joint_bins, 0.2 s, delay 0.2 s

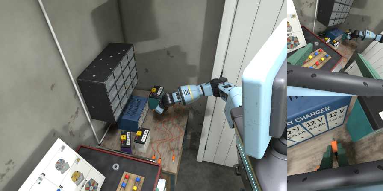R joints 16 69 -15 92 37 -56 -134, 447 -629 83, 42 -37 -82, -48 -87 15, 13. L joints 66 44 -36 114 -78 53 -20, 480 86 414, 23 -93 -28, -96 -27 12, 110. Torso joints 481. Base. Camera 397 331 1077, 10 -75 -66, -99 -5 -9

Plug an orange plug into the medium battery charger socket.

142 120 119 114 136 136 100 1 128 128 128 128 128 128 128 255 128 128 128 128
